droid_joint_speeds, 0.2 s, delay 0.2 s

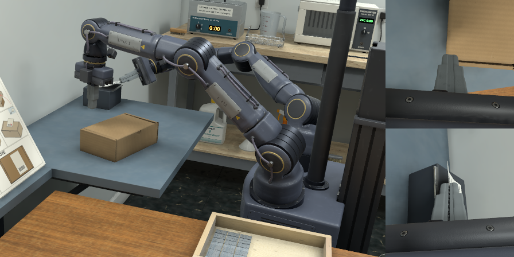R joints 22 60 26 42 31 56 -159, 759 -200 109, 53 78 -33, 47 6 88, 0. L joints -9 50 -8 36 -14 93 -97, 638 221 141, 3 0 -100, -98 18 -3, 0. Torso joints 329. Base. Camera -130 1496 617, 31 -89 -34, -93 -36 9

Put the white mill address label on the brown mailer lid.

[0.05, -0.58, 0.20, 1.17, 0.18, -0.83, -0.17, 1.00, 0.00, 0.00, 0.00, 0.01, 0.00, 0.00, 0.00, 1.00, 0.000, 0.000, 0.000, 0.00]
